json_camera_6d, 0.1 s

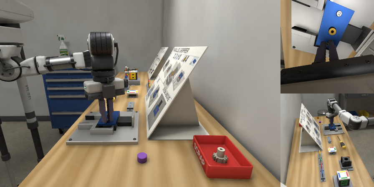R -106 77 505, 2 96 27, 85 -15 50, 10. Base. Camera 1065, -1 -96 -28
{"arm": {"position": [-0.106, 0.077, 0.505], "rotation": [-0.521, -0.218, 0.825, 0.853, -0.153, 0.499], "gripper": 0.010}, "base": [0.000, 0.000, 0.000]}

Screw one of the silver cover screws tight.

{"arm": {"position": [-0.107, 0.078, 0.506], "rotation": [-0.529, -0.217, 0.821, 0.849, -0.155, 0.506], "gripper": 0.025}, "base": [0.000, 0.000, 0.000]}
